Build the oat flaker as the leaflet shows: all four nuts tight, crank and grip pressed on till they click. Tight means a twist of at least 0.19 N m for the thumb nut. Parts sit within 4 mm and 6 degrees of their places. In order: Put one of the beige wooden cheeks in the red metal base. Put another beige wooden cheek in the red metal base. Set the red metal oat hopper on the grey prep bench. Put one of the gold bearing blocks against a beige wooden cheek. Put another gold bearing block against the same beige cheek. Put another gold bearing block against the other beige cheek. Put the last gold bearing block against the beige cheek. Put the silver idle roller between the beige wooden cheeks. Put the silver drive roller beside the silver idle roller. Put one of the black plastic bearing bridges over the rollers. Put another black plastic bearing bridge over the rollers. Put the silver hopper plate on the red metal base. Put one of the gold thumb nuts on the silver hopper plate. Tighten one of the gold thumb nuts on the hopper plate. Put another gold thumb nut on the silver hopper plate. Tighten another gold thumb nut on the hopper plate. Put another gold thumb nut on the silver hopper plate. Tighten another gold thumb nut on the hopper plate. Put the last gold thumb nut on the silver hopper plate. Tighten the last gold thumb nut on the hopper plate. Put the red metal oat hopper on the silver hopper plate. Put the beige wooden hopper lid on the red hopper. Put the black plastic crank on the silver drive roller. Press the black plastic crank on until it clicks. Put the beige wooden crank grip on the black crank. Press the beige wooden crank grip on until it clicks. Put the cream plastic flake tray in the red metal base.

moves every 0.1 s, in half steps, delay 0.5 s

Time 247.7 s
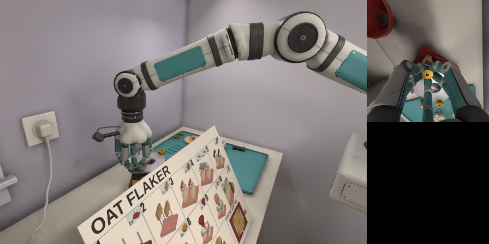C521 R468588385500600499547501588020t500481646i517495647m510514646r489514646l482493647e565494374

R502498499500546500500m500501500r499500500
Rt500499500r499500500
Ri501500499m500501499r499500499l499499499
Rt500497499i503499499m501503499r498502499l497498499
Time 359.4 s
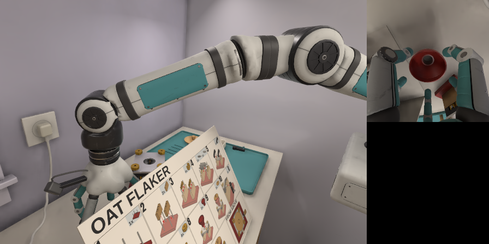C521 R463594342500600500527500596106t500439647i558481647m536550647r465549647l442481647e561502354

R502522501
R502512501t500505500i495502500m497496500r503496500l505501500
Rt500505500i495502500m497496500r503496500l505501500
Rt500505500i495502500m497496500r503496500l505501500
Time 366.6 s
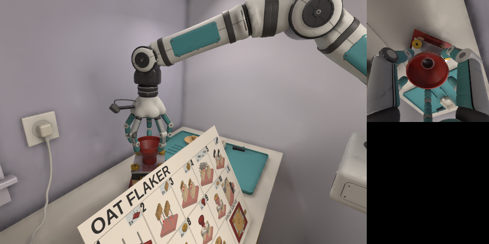C521 R477570398500600499547501588096t500444647i553483647m533545647r467545647l446482647e574480380

R547498595500514500500t500512500i489504500m493490500r507490500l512504500
R547500595502514501500t500511500i489504500m493490500r507490500l512504500
R547500595502514501500t500511500i489504500m493490500r507490500l512504500
R545504596502516501500t500506500i494502500m496495500r503495500l506502500
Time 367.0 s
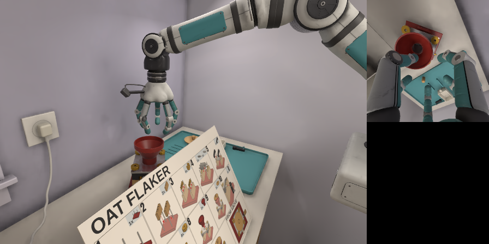C521 R484564414500600499553501585069t500458647i540487647m525535647r475535647l458487647e579476386

R545508596501518498500t500505499i495501499m497496499r503496499l506502499
R545510594501518498500t500504499i494502498m497495498r503496498l506502498
R545510594502516501500t500501500i498500500m499498500r501498500l502501500
R548516593502516501500r501499500l501500500
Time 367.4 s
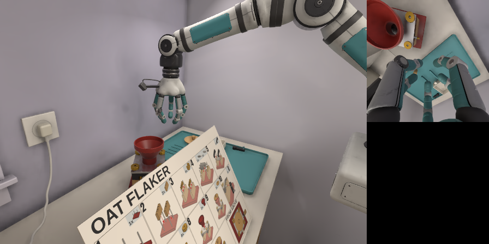C521 R494564437499600499563501578038t500474647i526492647m516522647r484522647l473492647e583474394

R546520593502516501500
R544526592500516500500
R543534590500516500500
R540546585502516501500
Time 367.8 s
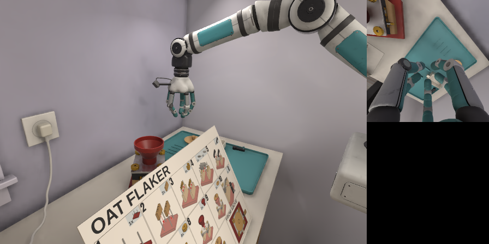C521 R504567458500600499572501569030t500477646i521493646m513518646r486519646l478493646e586477403

R536558575502514501500
R530574561502512501500
R524586547502512501500
R516590530502510501500
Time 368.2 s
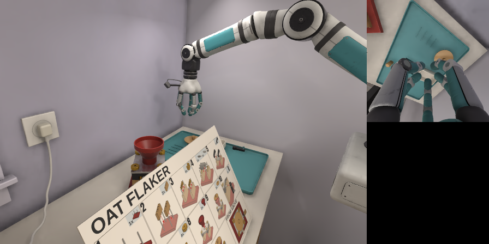C521 R512573475500600499579501561031t500476647i522493647m514519647r486519646l478493647e587483413

R510586515500508500500
R505568504500506500500
R502546501
R502522499
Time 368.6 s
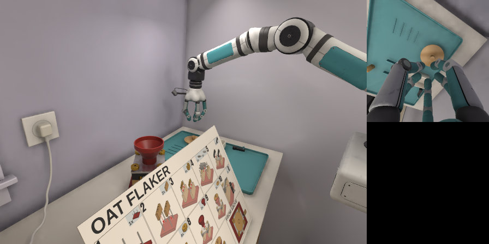C521 R518591490500600500585500552031t500476647i522493647m514519647r486519646l478493647e587494421

hold
hold
hold
R502512499
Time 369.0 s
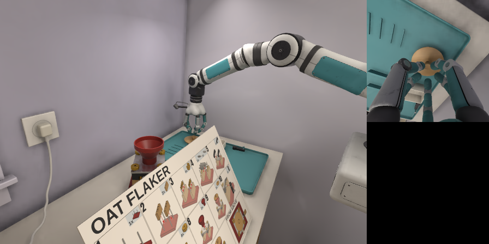C521 R519604491500600500587500549031t500476647i522493647m514519647r486519646l478493647e585502424

R502526499t500502500i498501500m498498500r501499500l502501500
R502530499t500505500i494502500m496495500r503496500l505502500
R502524501t500505500
R502512501t500506500i494502499m496495499r503496500l505501500
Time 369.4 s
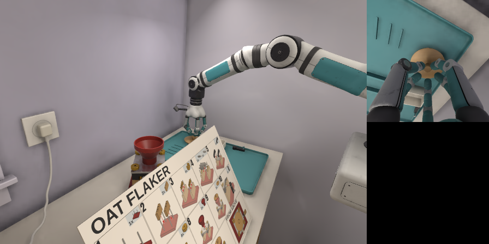C521 R519605491500600500587500549031t500476647i522493647m514519647r486519646l478493647e585502424

Rt500505500i494502499m496495499r503496500l505501500
R502498499t500506500i494502500m497495500r503496500l505502500
Rt500501499i499501499m499498499r501499499l502501499
Rt500504497i495502496m496495496r503496497l506502496
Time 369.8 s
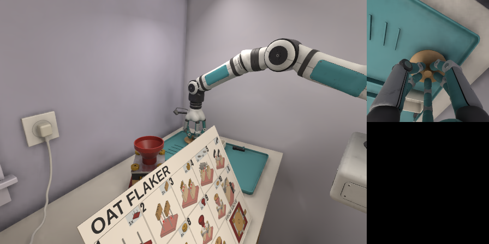C521 R519611491500600500587500549023t500480647i518494647m511515647r488516647l481494647e584505425

Rt500506496i492503494m494492494r505493495l509503494
hold
Ri493502496l508502496
hold
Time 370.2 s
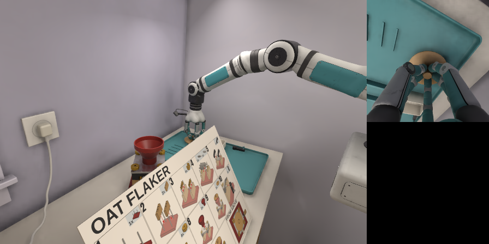C521 R519611491500600500587500549018t500484648i515495648m510513648r490514647l483495648e584506425

hold
R502472501
R501446498500498500500
R501416496500494500500
R498398491500492500500
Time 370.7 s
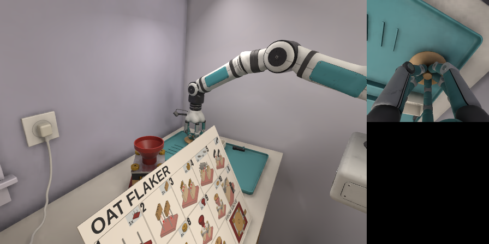C521 R519611491500600500587500549016t500484646i515495646m509513647r490514646l484495646e584506425

R494388484500490500500
R491392472500488500500
R485398460500488500500
R476406445500488500500
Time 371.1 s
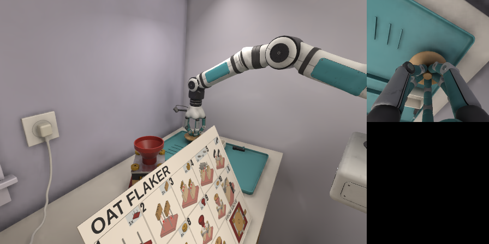C521 R519599491500600500586500552016t500484646i515495646m509513647r490514646l484495646e586500424

R470420431500486500500
R465432419500484500500
R464446410499484498500
R460458407499484498500
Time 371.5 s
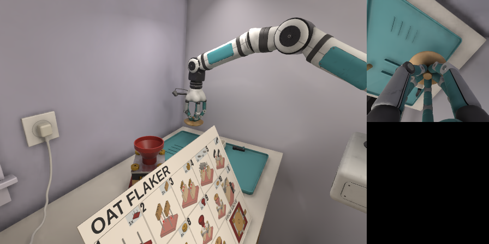C521 R515576484500600501581500559016t500484646i515495646m509513647r490514646l484495646e588488418

R459468405500484500500
R458472400500484500500
R458476400498484499500
R458482400498484499500
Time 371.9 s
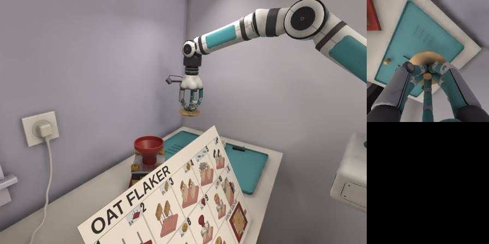C521 R509564469500600501575499567016t500484646i515495646m509513647r490514646l484495646e588479408

R458488400500484500500
R459490398499484502500
R457490398498484501500
R456494400498486499500
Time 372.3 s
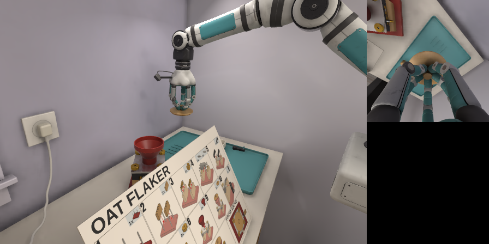C521 R499558447501600501566499575016t500484646i515495646m509513647r490514646l484495646e586474398

R456500400500488500500
R458506400500488500500
R462516408499490502500
R467528420499492502500
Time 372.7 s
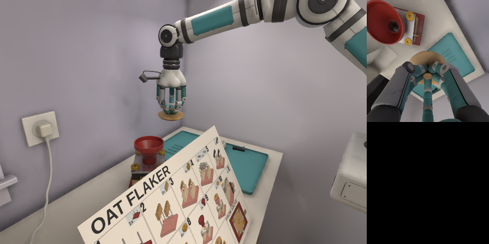C521 R488556423501600500555499583016t500484646i515495646m509513647r490514646l484495646e582473389

R480534448498494499500
R494536477
R501522496i493502497r505494496l507503496
R504506501499500502500
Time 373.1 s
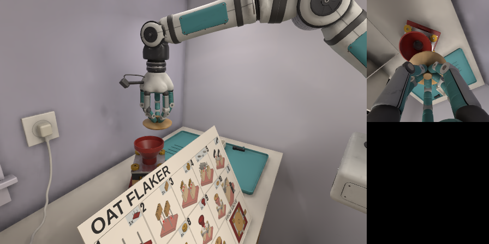C521 R479559402501600501549499587016t500484646i515495646m509513647r490514646l484495646e577476381

hold
R504496499
hold
R502498501499500502500
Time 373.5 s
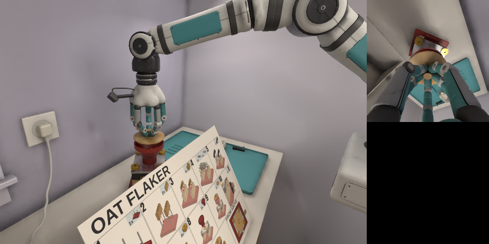C521 R476566397501600500547499588016t500484646i515495646m509513647r490514646l484495646e574480379

R504500501501500504500
R504500501
R502500501
R502504501
R504506499
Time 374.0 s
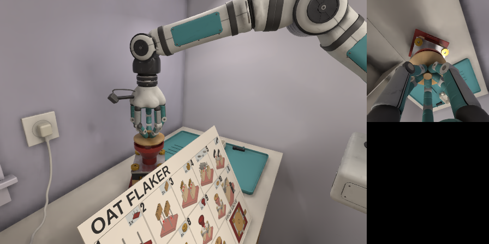C521 R476566397500600500547500588016t500484646i515495646m509513647r490514646l484495646e574479379

R504506499
R504504501m494492495
R502504501
R502504501
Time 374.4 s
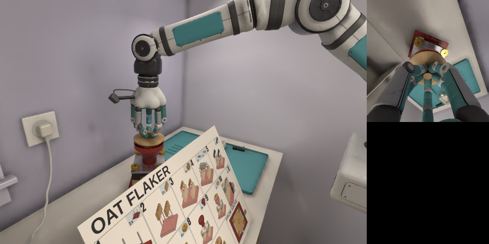C521 R476566397499600501547500588016t500484646i515495646m509513647r490514646l484495646e575479379

hold
hold
hold
Rt500502499i497501498m497496497r502497498l504501498
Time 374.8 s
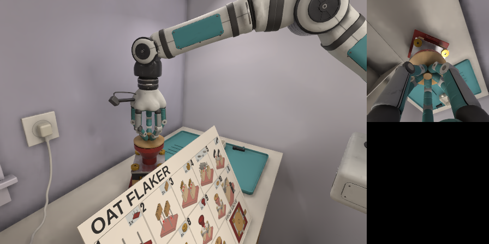C521 R477568398499600501547500588016t500484646i515495646m509513647r490514646l484495646e574479379

Rt500499500i499500500m500499500r500499500l501500500
Ri501500500m500501500r500501500l499500500
Ri501500500m500501500r500501500
Rt500499500m500501500r500501500l499500500
Ri501500500m501501500r499501500l499500500
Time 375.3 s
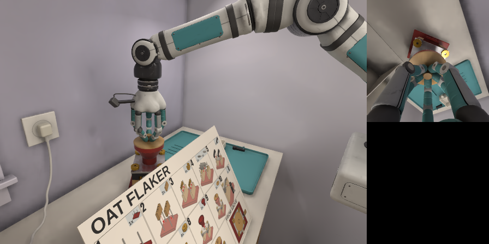C521 R476569398499600501547500588016t500484647i515495646m509513647r490514646l484495646e574479379

Rt500497500i503499500m502503500r498503500l497499500
R504498499
Ri503499500r499501500l498499500
hold
hold
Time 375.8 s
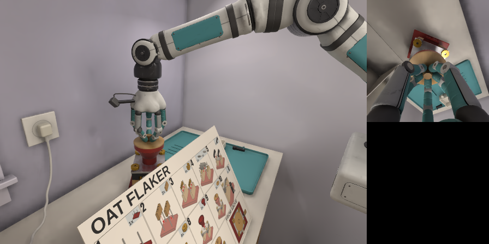C521 R476569398499600501547500588022t500481647i517495647m510515647r489516647l482494647e574479379

Rm501500499
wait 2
R502482501t500503500i497501500m498497500r502497500l504501500
R504468501t500503498i496501498m498497498r502497498l504501498
R511464505500502500500t500506497i492503496m495494496r505494496l508503496
R520472510t500501500i499500500m499499500r501499500l501501500
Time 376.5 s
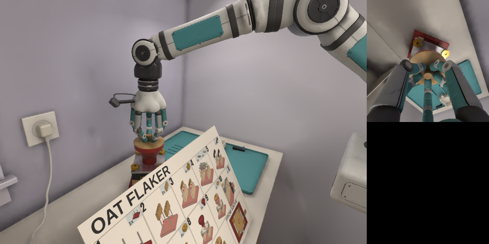C521 R477569397499600501547500588026t500480647i520494647m512517647r488517647l480493647e574479379

R527482516500504500500t500501500i498501499m499499500r501499500l502501499
R533490522500506500500t500502499i496501498m498497499r502497499l504501498
R547498532500508500500t500499501i502500501m501501501r499501501l499499501
R561504541500510500500t500500501i501500500m500501500r499500500l500500501
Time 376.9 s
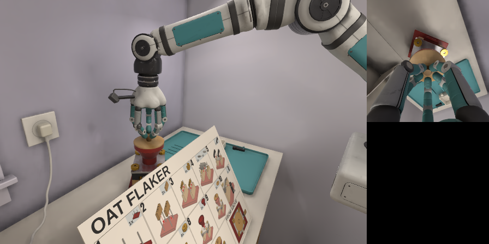C521 R477564398499600501547500588018t500483645i516495645m510514645r490514645l484495645e576478379

R577510552500512500500t500502499i497501499m498498499r502497498l503501499
R587516559500516500500t500499500i502499501m501501501r499501501l498499501
R590520564500520500500t500498501i502499502m501501502r499502502
R590524564498522499500l496499502
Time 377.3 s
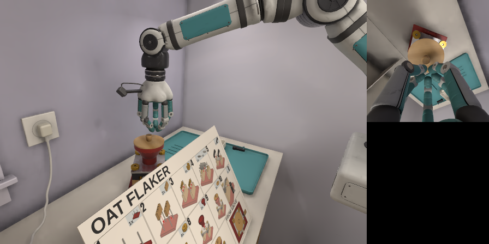C521 R484562403499600501551500586014t500485645i513496644m509512644r492512645l487496644e581472380

R588526561498522499500t500499501
R588528561500522500500
R590528562502524499500
R590528562501526498500
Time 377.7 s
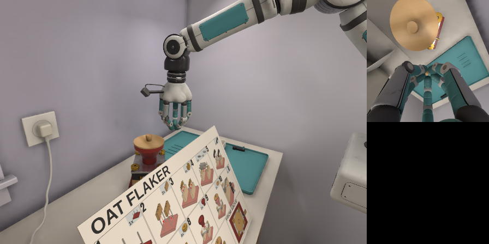C521 R501566415499600500560500580016t500484646i515495645m509513646r491513645l485495645e591464384

R588528561500526500500
R588530561500524500500
R588530561501524498500
R586532561501524498500
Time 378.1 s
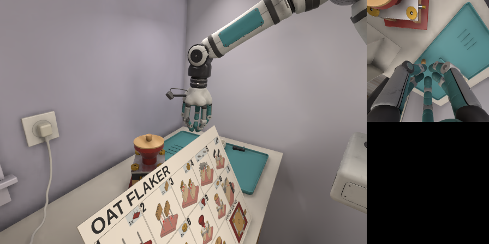C521 R522573430499600500575500566019t500482647i516495647m510514647r490514647l484495646e600459388

R586532561500524500500
R589534559500524500500
R588534561501522498500
R586536561502520499500
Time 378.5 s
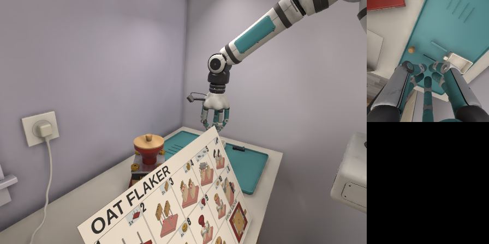C521 R541580443500600500586501551019t500483647i516495647m510514647r490514647l484495646e606457393

R585540558502520501500
R584544556500518500500
R576550553501514498500
R564556544501512498500
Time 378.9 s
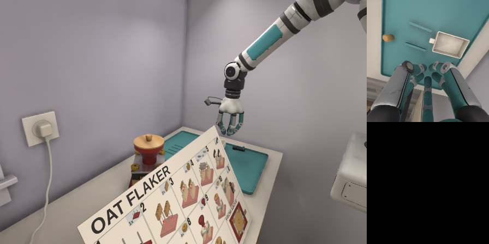C521 R559588456500600499593501536019t500483647i516495647m510514647r490514647l484495646e611458399

R538552526
R516542511502504501500
R504522501
hold
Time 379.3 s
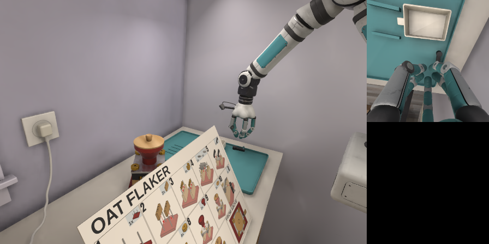C521 R576598468500600499597500524019t500483647i516495647m510514647r490514647l484495646e614461408

R501498498
hold
hold
hold
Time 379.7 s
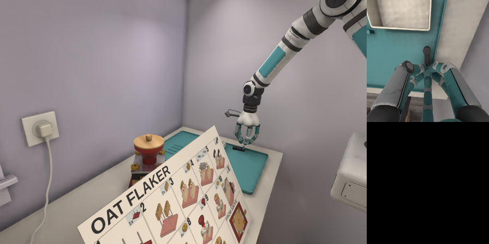C521 R579606471500600500598500521019t500483647i516495647m510514647r490514647l484495646e614465414

R500498500
R498498499
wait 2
R502500499
hold
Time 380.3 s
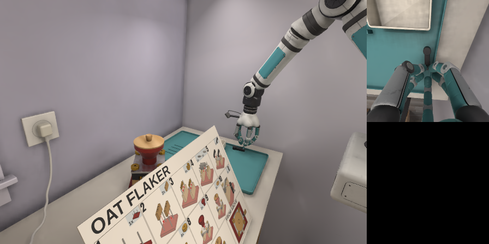C521 R579606471500600500598500521019t500483647i516495647m510514647r490514647l484495646e614465414

R502506499
R503516497500502500500
R503524497t500504500i497501500m498497500r502497500l503501500
R503524497t500505500i495501500m497496500r503496500l504501500
R502516499t500505500i495502500m497495500r503496500l505501500
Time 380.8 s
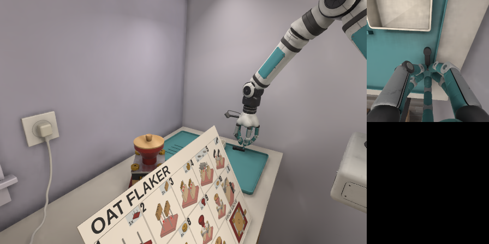C521 R579606470500600500598500521019t500483647i516495647m510514647r490514647l484495646e614465414

Rt500505500i495502500m497495500r503495500l505502500
Rt500505500i495502500m497495500r503495500l505502500
Rt500506500i494502500m496494500r504495500l505502500
Rt500503499i492502501m495494501r505493501l507502500
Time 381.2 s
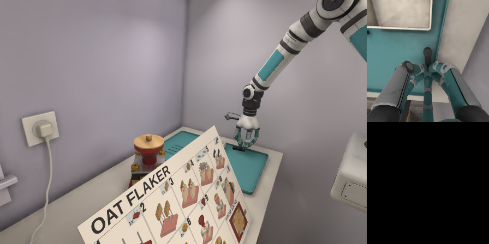C521 R579610470500600500598500520016t500484647i515495647m509513647r491513647l484495647e612468417

Rt500501499i498500499m499499498r502496500l508503501
Rt500507496i491503494m493491493r506492493l508503495
Rt500513493i484506488m489486487r511486487l515505488
Rt500515492i481507486m487483487r512484486l517506485
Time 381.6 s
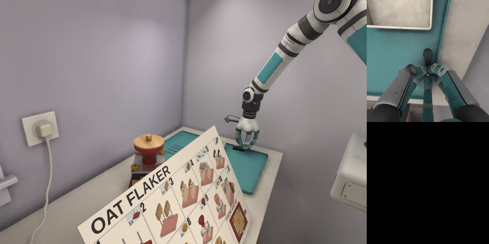C521 R579612470500600500598500520006t500489648i511497648m507509648r493509648l488496648e612468417

Rt500511494i485505490m490486490r510487490l515504489
Rr510487489
R502488499500498500500
R503468497500492500500
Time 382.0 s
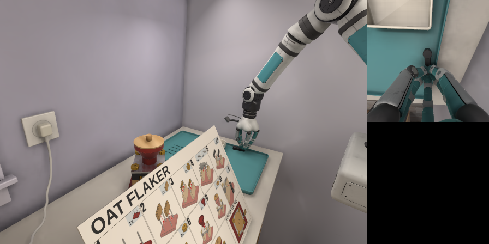C521 R579611470500600500598500520003t500490648i510497649m506508649r494508649l491497650e612468417

R510460488502478501500
R520468475504456501500
R529482465504440501500
R530492463504434501500t500511494i485505490m490485489l515505490
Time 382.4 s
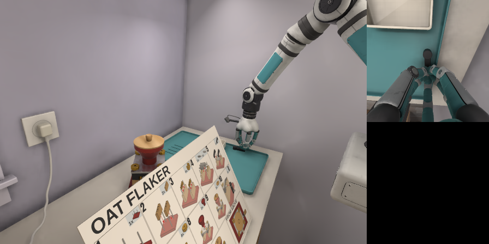C521 R579611470500600500598500521003t500491647i509497648m506507648r494508648l491497648e612468417

R529504465504436501500t500512493i483506488m489484487r512484488l517505488
R527518466504442499500t500513492i481506487m487483486r513483486l519506486
R519526476504458499500t500514492i481507487m487482486r513482486l520506486
R510532488502480501500
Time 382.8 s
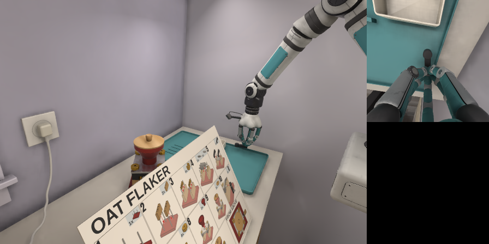C521 R583605465499600502588500548003t500491647i509497648m506507648r494508648l491497648e616462410

R503526497500494500500t500512493i483506489m489484488r512485488l517505488
R502512499t500510495i486505491m491486490r510487490l514504491
hold
Rm490486490
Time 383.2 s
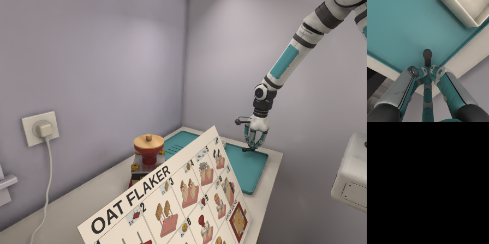C521 R588607459498600504563498578002t500491647i508497647m505507648r494508648l491497647e618460408

Rt500510494
Rt500505497i493502496m495493495r505493495l508502496
R500498500t500499500i499500500m500499500r500499500l501500500
Ri501500500m501500500r500501500l499500500
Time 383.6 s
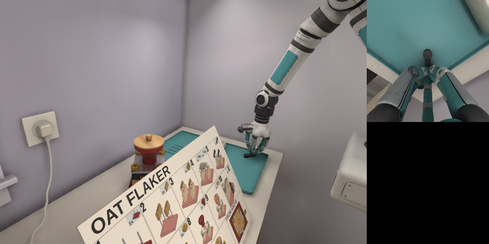C521 R588612459498600505559498581003t500491647i509497647m506507648r494508648l491497647e617462411

Rm501500500r500501500
Rt500499500i501500499m500501499r500501499l499500499
Rm500501499
Rt500495499i504499499m503504499r497503499l495498499
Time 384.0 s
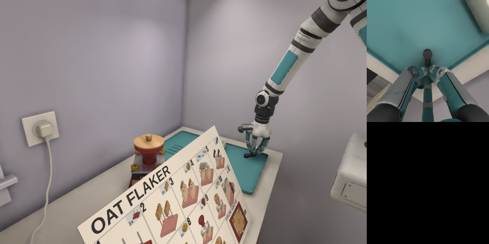C521 R588611459498600505559498581004t500490648i509497648m506508648r494508648l490497648e617462411

Rt500494499i505498499m504505499r497504499
Rt500496499i504499499m502503499r498503499l498499499
Rt500500499i501500500m500500499r500500499l501500500
Rt500498500i502499500m501502500r499502500l498499500
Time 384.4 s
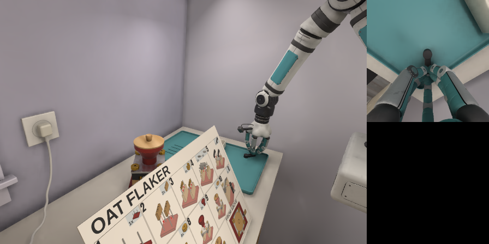C521 R588611459498600505559498581007t500489648i511497648m507509648r493510648l488497648e617462411

Rt500497500i503499500m502503500r498503500l497499500
Rm502503500
hold
hold
